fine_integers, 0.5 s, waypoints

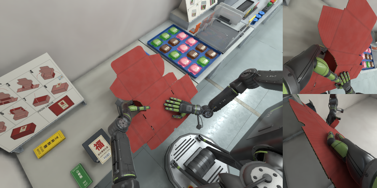R 417 33 726, 77 34 -54, 25 61 75, 44, tips 64 92 65, 26 147 92, 5 156 99, -18 147 95, -40 123 85. L 499 214 895, -14 -91 -38, -83 -10 55, 96, tips 17 15 122, 21 -104 125, 4 -107 125, -12 -107 122, -28 -105 102. Base. Camera 249 422 1597, 37 -31 -87, -64 -77 0
41732,3285,72615,7627,21404,8583,4423,6351,9238,6453,2649,14715,9201,459,15607,9901,-1767,14652,9539,-3968,12328,8457,49948,21377,89506,17068,-10350,5065,9600,1676,1459,12229,2095,-10438,12463,394,-10655,12538,-1249,-10693,12159,-2806,-10452,10200,0,0,0

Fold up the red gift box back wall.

41613,2938,71780,8045,22023,7903,4688,7149,8640,7186,2724,14186,9866,411,15610,9813,-1739,14399,9830,-4035,12281,8502,49227,21355,88742,17116,-11915,5173,9600,1345,999,12346,2165,-10817,12299,388,-10688,12560,-1243,-10622,12160,-2803,-10530,10207,-6,-7,1
